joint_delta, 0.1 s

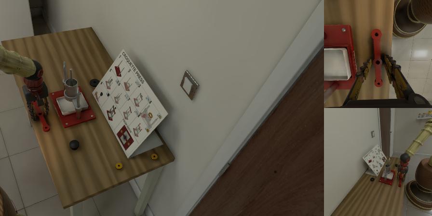R joints -34 8 34 99 1 39 -50, 456 286 802, 0 1 -100, -99 11 0, 45. Torso joints 82. Base. Camera 203 -582 1944, 52 40 -75, 77 -61 20

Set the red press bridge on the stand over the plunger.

R501501501500500498499478 B500500500
